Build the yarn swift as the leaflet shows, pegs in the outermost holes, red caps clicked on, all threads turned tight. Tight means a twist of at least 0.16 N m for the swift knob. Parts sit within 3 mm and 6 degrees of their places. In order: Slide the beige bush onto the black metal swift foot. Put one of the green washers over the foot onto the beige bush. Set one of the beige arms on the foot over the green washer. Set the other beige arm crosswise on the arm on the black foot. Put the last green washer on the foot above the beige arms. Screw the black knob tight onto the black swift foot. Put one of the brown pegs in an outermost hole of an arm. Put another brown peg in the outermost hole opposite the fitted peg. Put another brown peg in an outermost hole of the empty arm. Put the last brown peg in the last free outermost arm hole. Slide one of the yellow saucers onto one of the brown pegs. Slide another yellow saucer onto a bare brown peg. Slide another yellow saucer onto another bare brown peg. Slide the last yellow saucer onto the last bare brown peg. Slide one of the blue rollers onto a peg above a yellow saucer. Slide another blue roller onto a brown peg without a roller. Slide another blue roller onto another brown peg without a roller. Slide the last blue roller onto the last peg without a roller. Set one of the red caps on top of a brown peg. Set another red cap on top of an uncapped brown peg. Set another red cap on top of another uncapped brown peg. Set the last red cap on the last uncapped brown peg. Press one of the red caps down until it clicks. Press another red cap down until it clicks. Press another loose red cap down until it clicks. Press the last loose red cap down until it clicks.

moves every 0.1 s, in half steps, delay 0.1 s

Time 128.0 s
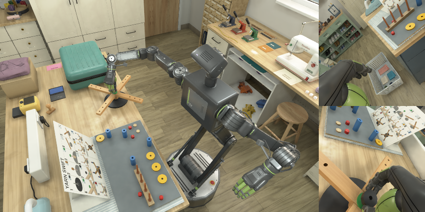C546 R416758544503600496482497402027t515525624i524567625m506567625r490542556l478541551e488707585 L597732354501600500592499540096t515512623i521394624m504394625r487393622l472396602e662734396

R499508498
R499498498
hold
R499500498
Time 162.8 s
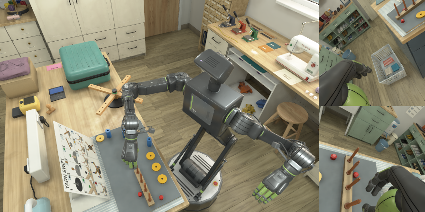C546 R468744389500600500495500400023t515528624i524565625m506565625r490540566l479539560e456707488 L617732351501600500586499552096t515512623i521394624m504394625r487393622l472396602e676733401

hold
hold
hold
R506512506500506500500e500500504
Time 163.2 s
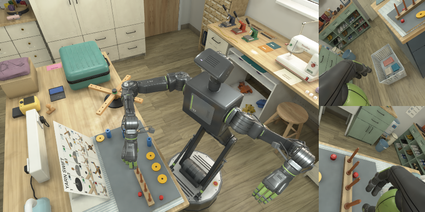C546 R468745389500600500495500400023t515528624i524565625m506565625r490540566l479539560e455707488 L617732351501600500586499552096t515512623i521394624m504394625r487393622l472396602e676733401

R510528508500512500500e498504504
R507540508e499512505
R503544505e499518503
R500538504500502500500e500518500
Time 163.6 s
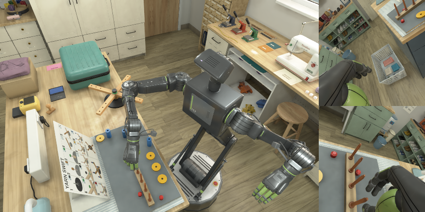C546 R470752390500600500489500401023t515528624i524565625m506565625r490540566l479539560e455708489 L617732351501600500586499552096t515512623i521394624m504394625r487393622l472396602e676734401

R499524503e500516500 Le499498503
R501512502
R501502502
hold
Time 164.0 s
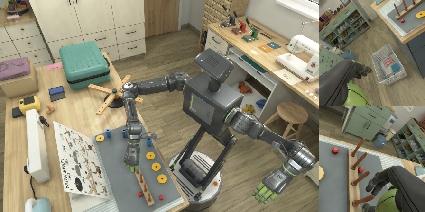C546 R470757390500600500489500401023t515528624i524565625m506565625r490540566l479539560e455711489 L617732351501600500586499552096t515512623i521394624m504394625r487393622l472396602e676733401

hold
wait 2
R500498504t500506500i500496500m500495500
R500496507
Rt500505500m500495500
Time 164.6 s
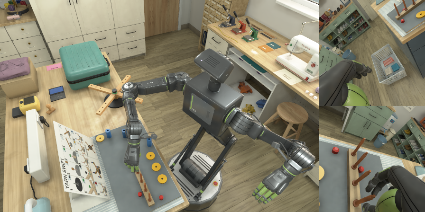C546 R470757390500600500489500401018t515531624i524563625m506563625r490540566l479539560e455711489 L617732351501600500586499552096t515512623i521394624m504394625r487393622l472396602e676734401

Rt500505500i500496500m500495500
Rt500504500m500495500
Rt500504500i500496500m500495500
Rt500505500i499496500m500495500
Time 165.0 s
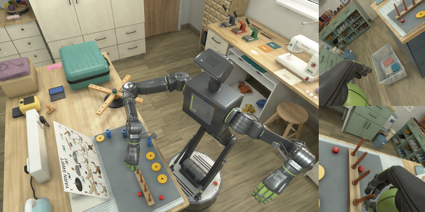C546 R470756390500600500489500401006t515536624i524559625m506556625r490540566l479539560e455711490 L617732351501600500586499552096t515512623i521394624m504394625r487393622l472396602e676734401

Ri499496500m500495500
Rt500501499i499500500m500499499
R501496502t501506498i499498499m500499499r500500499l500500499
R501484502t501510496i499496498m500498498r500500497l500500497
